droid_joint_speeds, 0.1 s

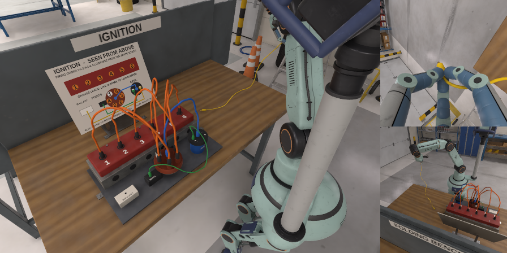R joints 50 23 68 -32 107 -33, 190 -427 1249, -69 -9 -72, 69 -38 -61, 2, tips 0 -8 147, 8 5 148, -8 4 147. Torso joints 275. Base. Camera -6 593 1621, 43 -58 -69, -80 -60 1

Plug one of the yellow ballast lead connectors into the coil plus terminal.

[0.03, -0.55, 0.13, 0.13, 0.06, 0.21, 1.00, 0.000, 0.000, 0.000, 0.000, 0.000, 0.000, 0.000, 0.000, 0.000, 0.000, 0.000, 0.000, 0.00]
